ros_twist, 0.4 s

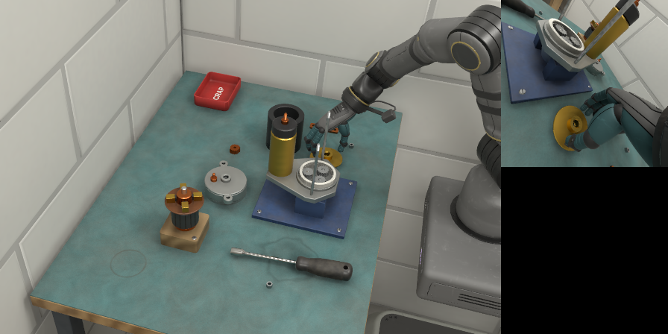R 407 -103 31, 0 0 -100, 87 50 0, 48, tips 13 8 105, 18 68 105, 4 68 105. Base. Camera 320 977 901, 18 -73 -66, -96 -27 4

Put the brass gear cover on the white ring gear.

twist: {linear: {x: 0.002, y: -0.001, z: -0.016}, angular: {x: 0.00, y: 0.00, z: 0.00}}
gripper: {position: 0.035}
thumb: {thumb_x: 0.000, thumb_y: 0.012, thumb_z: 0.001}
index: {index_x: 0.000, index_y: -0.014, index_z: 0.000}
middle: {middle_x: 0.000, middle_y: -0.014, middle_z: 0.000}
cmd_vel: {linear: {x: 0.000, y: 0.000}, angular: {z: 0.000}}
